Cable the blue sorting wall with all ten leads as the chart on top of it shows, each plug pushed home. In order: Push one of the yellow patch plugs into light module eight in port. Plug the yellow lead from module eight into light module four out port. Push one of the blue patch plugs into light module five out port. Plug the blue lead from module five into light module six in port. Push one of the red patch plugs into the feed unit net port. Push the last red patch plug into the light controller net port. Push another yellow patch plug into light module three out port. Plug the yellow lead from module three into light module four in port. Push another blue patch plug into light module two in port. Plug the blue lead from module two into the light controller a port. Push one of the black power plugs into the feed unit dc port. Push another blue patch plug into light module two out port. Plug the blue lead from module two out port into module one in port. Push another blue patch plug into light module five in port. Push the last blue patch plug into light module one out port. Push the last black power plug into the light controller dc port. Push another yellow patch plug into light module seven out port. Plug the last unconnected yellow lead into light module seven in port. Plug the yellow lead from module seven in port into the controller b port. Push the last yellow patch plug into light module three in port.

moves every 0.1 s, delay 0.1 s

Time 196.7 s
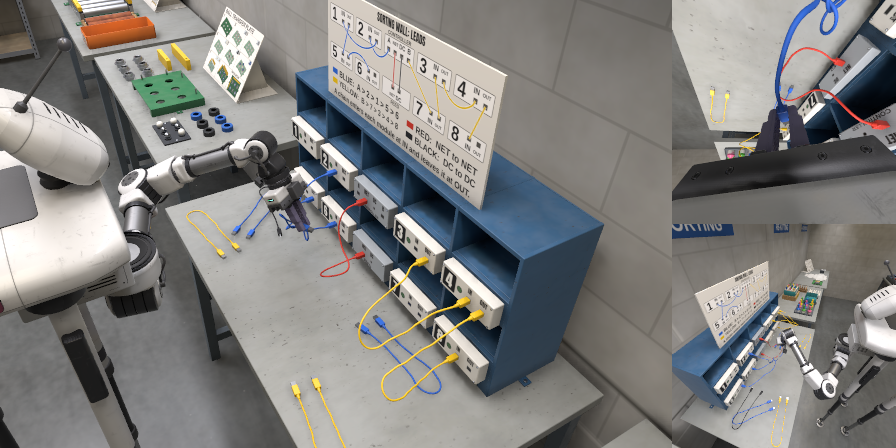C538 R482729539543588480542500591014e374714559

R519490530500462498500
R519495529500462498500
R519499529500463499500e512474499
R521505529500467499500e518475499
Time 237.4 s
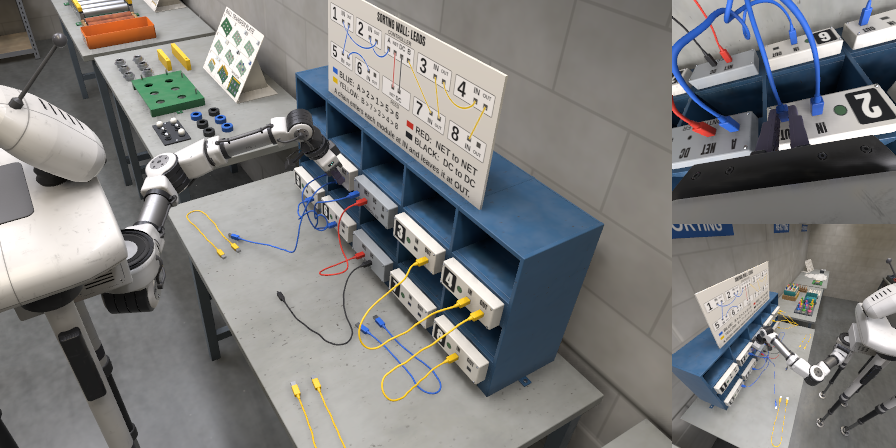C538 R504727588543587524451499587014e394704561

R510502506502499497500
R507502505
R503501502502499498500
R500501501501499499500
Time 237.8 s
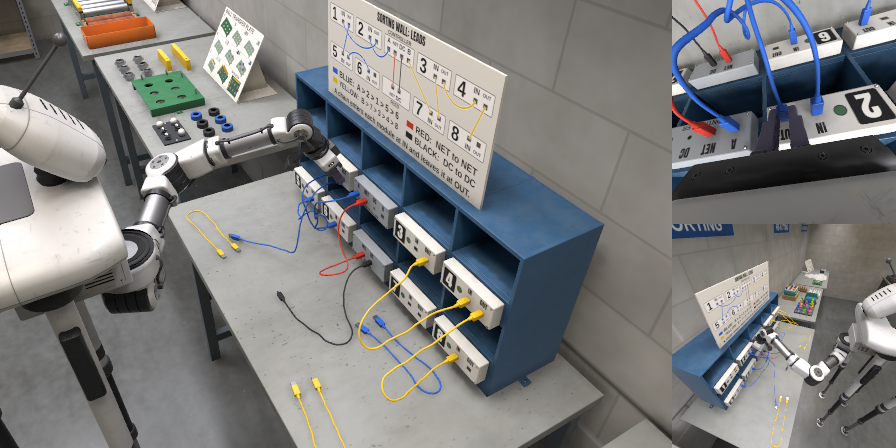C538 R504727588543587525451499587014e394704561

R498500499
R497500499500500500500
hold
hold
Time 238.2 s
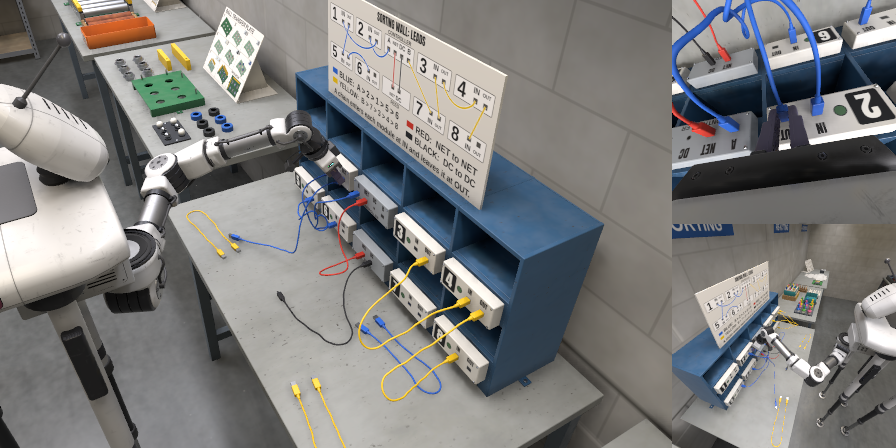C538 R504727588544586526451499587014e393704561

R500499500500500500500
hold
hold
hold
R499499500500500500514
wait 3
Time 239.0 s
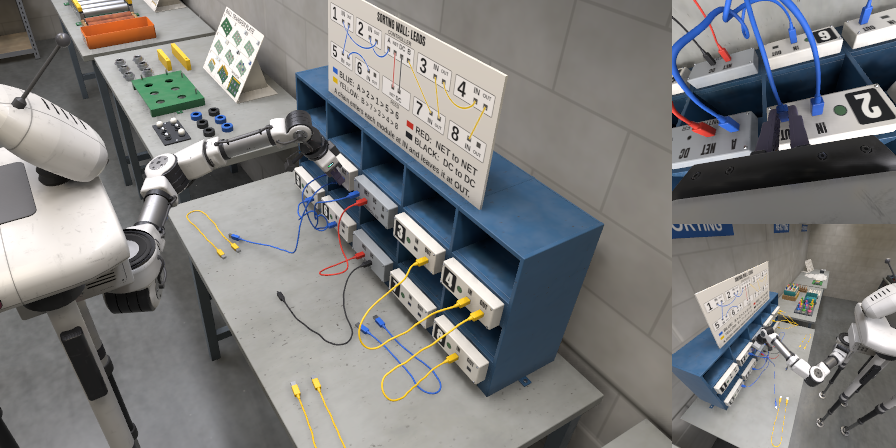C538 R504727588544586525451499587014e393705561

hold
hold
R500500499
R494494496
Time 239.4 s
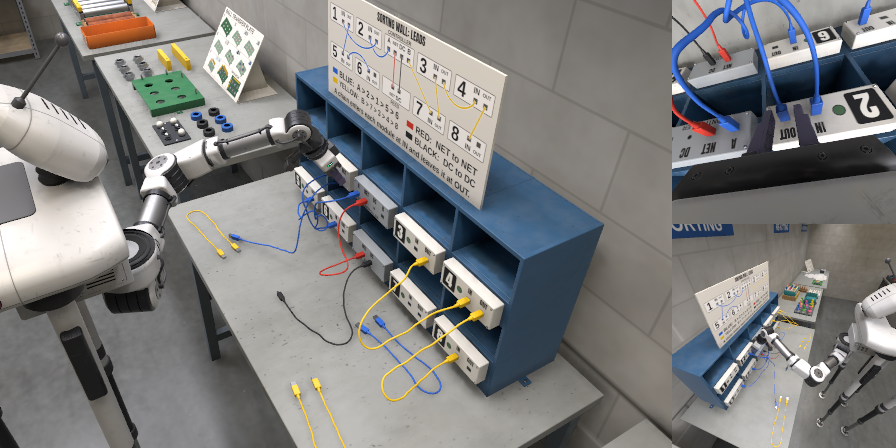C538 R504727588544586525451499587028e393704561

R487486492500500501500
R475482487
R464484481500499500504e468494497
R451491483500491499500e455495494
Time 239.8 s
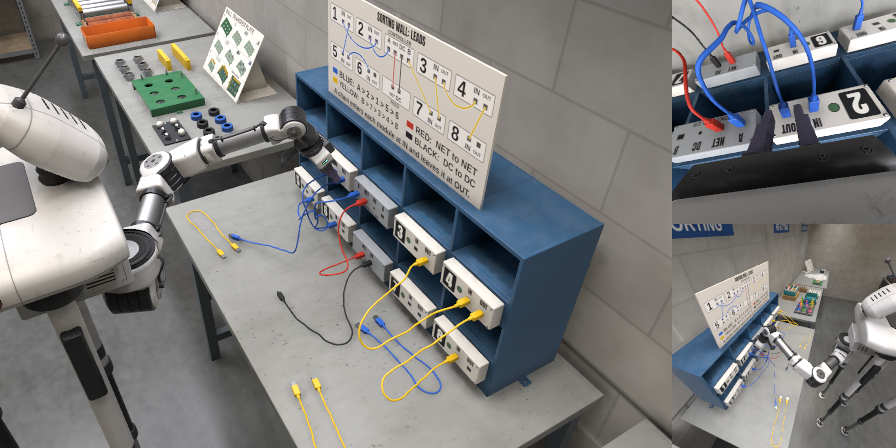C538 R499722585543587526451499587028e389703560

R442496488500482499500e448493490
R439502497500472499500
R440506505500466499500
R442510510501463499500
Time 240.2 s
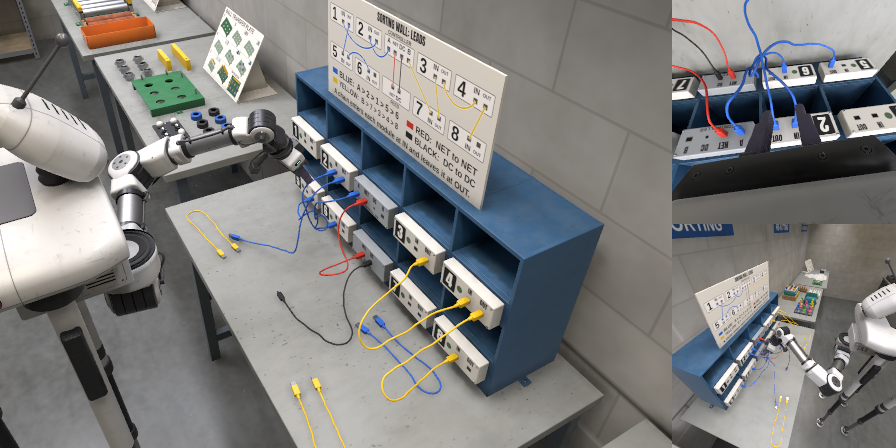C538 R478720580538586535433499574032e370700557

R443511511501462499500e469492487
R447514512502462499500e476490488
R451517513502463500500e483492491
R457524514503463500500e492495495
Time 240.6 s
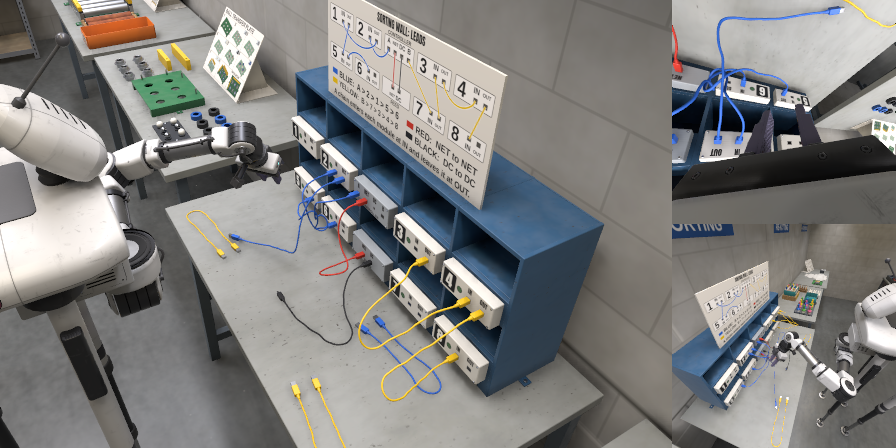C538 R455724584517584552405500531032e357698552

R462528515503463500500e498485495
R466533516504463501500e506484498
R468534517504463502500e513486502
R470537517504462502500e518490505
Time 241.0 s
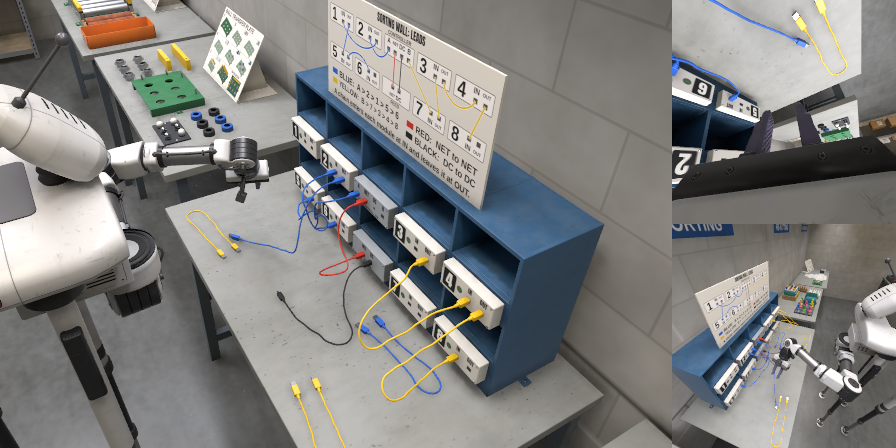C538 R439735590488581557402500480032e355693550

R471538517504463502500e520498508
R475542515503466502500e522501509
R480546513502469502500e523508511
R486549510501475501500e522513511
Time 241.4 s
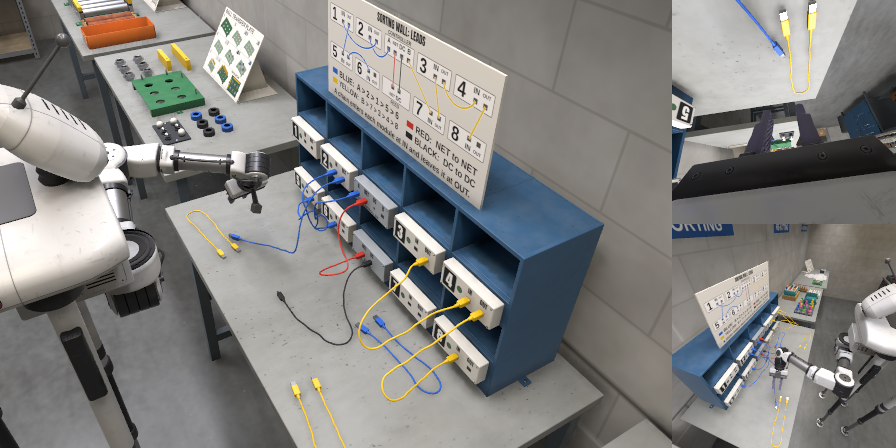C538 R427751597459578548424500435032e363692553

R492550508501482501500e521514510
R497548506501487500500e519517509
R500545504500490500500e517524509
R501536502500493499500e511524507
